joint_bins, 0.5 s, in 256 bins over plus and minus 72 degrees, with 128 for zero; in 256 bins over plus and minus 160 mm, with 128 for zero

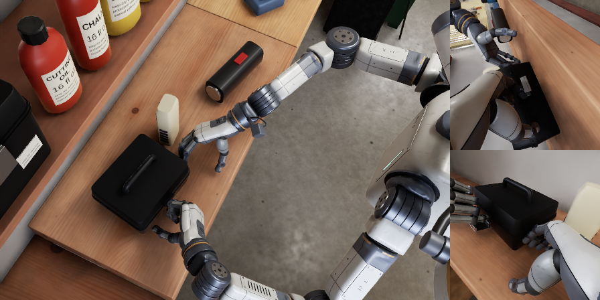R joints 81 2 -88 76 -123 39 -112, 485 228 32, -10 52 -85, 89 43 16, 67, tips 15 6 124, 21 88 126, 4 88 125, -12 89 122, -27 90 109. L joints 3 52 26 93 98 -68 -119, 486 391 47, 86 9 -51, -10 99 0, 30, tips 15 -16 124, 15 -78 125, 7 -44 74, -10 -40 66, -21 -39 59. Torso joints 602. Camera 276 623 981, 17 -43 -89, -86 -50 8

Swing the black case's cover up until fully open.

128 127 128 127 128 128 128 179 128 128 128 129 128 127 128 128 128 128 128 128 128 128 128 128 128 128 128 128 128 128 82 128 128 128 128 128 129 128 128 128 128 128 128 128 128 128 128
